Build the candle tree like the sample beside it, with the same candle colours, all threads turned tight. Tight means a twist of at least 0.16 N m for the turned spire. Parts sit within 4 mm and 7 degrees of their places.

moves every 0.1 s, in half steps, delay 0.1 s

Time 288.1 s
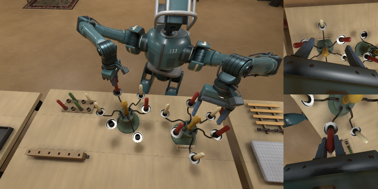C556 R466640361500600500468500405019e426596424 L563619302484591461408500538085e634598354

hold
R499518498
R499530498
R499534498
R501530497
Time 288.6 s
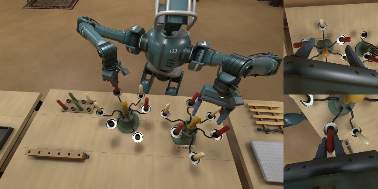C556 R466643361500600500468500405019e425598424 L563619302484591461408500538085e634598354

R501520497
hold
hold
R499514498502500499515 L488490509504490499460
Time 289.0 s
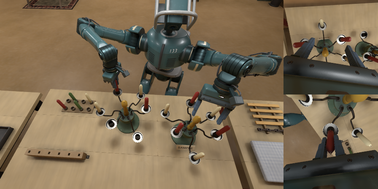C556 R466645361500600500468500405019e425598424 L563619302484591461408500538085e634598354

R501510497 L474480526507476497460e467462503
R499486498 L451476550514456497463e441444502
R498454501 L436480571518440497500e421438501
R500428500 L425488582522434500500e410442501
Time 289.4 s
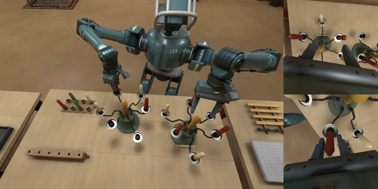C556 R466644361500600501468501405034e426597423 L555616310495594465401500515056e622587354

R501416502497504499540 L423496582522432502500e412450505
R504434516495526493540 L421498583524430506500e413458509
R505460528493550488540 L419498584523430508500
R505474535491566484534e485492553 L417502583520430512500
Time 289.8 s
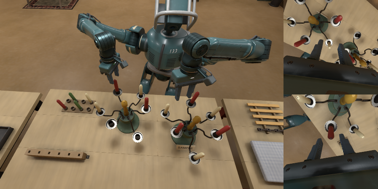C556 R466630362502600499460499408052e427592426 L541615325506598479404500471042e608580355

R506478536490572485500e484492562 L418504580518432512500
R506480536486574486500e485496566 L429506571516440513500
R504480537485576489500 L439506559513448512500
R502482538484576491500 L458506540508464510500
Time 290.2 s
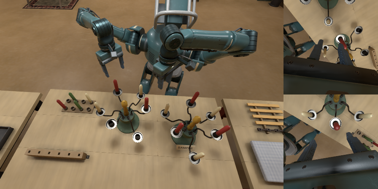C556 R467625370509599487420499440086e424591438 L524615342505600495430500429042e594575359

R501482536482576492500 L474506526505478507500
R501484536481576495500 L487506512501490504500
R499486535480576499500e498500539 L497504503501496502500
R496488534483566500500e497504519
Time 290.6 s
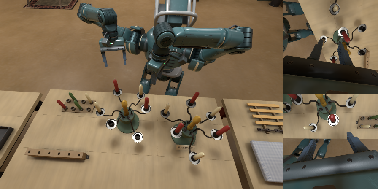C556 R468621378502595469400500492086e422591451 L518617349500600500445500417042e591574360

R497492529486556501500e500500511
R497498520490542502500 L499500498
R499500513494526502500
R499502507498512501500
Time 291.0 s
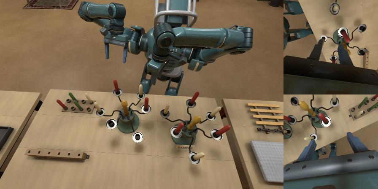C556 R467619384486591461406500533086e422591455 L518617349500600500445500416042e591573360

hold
hold
hold
hold
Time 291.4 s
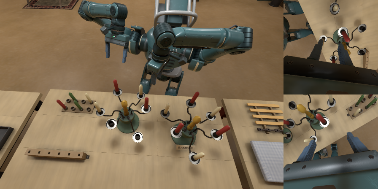C556 R467620385484590461408500538086e423591455 L518617349500600500445500416042e591573360

B500498500
B501496500
B501493500
R499500498 B502489500
B502486500
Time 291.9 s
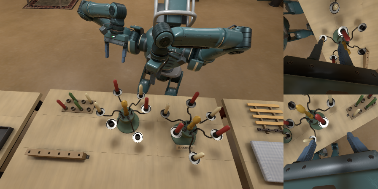C556 R465620385484591461408500538086e420591456 L516617349500600500445500416042e589573361

B503483500
B504481500
B504478500
B504476500
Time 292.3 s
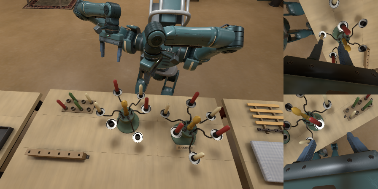C556 R458619386484590461408500538086e414591457 L509617351500600500445500416042e583573362

B504473500
B505471500
B506469500
B506467500
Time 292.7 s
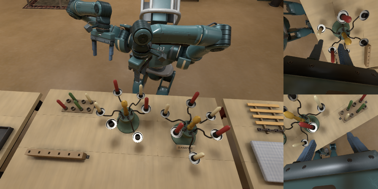C556 R447619389484590461408500538086e403591460 L498617353500600500445500416042e572573364

B506465500
B506463500
B506463500
B507462500
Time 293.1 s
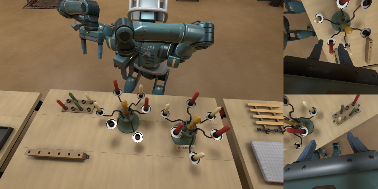C556 R430619393484590461408500538086e384591464 L481617357500600500445500416042e553573369

B507461500
B507461500
B507460500
B507460500
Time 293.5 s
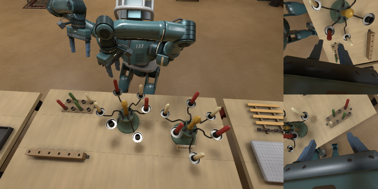C556 R413619397484590461408500538086e367591468 L464617361500600500445500416042e536573372

B506460500
B506461500
B507462500
B507463500
